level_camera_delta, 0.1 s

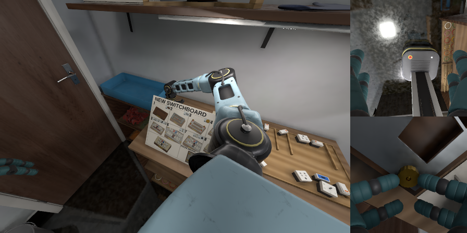R -36 582 573, -8 100 -3, 27 -1 -96, 19, tips 18 -17 109, 19 17 108, -19 14 108, -19 -15 107. L -464 353 76, 0 100 0, 58 0 81, 112, tips 19 66 131, 19 -66 131, -19 -66 131, -19 66 131. Base. Head -54 46. Camera 624, 0 72 70, 100 0 0

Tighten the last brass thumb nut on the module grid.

R500501502500515500483t500504498i500494497m500497499r500504499 L500500500 B500500500 E501500
